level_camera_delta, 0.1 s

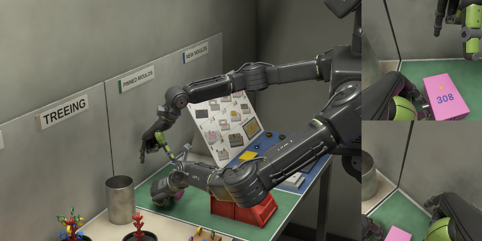R -109 726 1486, 13 96 -26, -92 22 33, 70, tips 15 -11 123, 15 105 124, 7 44 74, -10 40 66, -22 39 60. L -73 833 1409, 18 85 50, 97 -6 -23, 0, tips 16 -36 124, 16 -57 125, 7 -45 63, -10 -43 56, -22 -41 51. Base. Camera 847, -1 37 93, 100 4 0

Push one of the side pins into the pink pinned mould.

R500500500500500500501t500500500i500501500m500500500r500500500l501500499 L501501501500500500500t501493498i501506498m500500501r500500500l500500500 B500500500
